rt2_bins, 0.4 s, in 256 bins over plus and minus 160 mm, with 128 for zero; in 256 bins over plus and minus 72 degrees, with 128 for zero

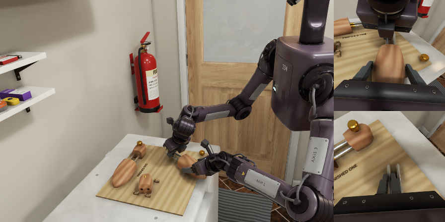R 540 -146 40, 33 -40 -86, -76 -65 0, 8. L 446 -58 34, 56 -65 -51, -75 -66 0, 84. Base. Camera 483 934 752, 5 -91 -42, -100 -3 -7

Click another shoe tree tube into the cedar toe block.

0 137 118 128 128 128 128 255 128 128 128 128 128 128 83 128 128 128
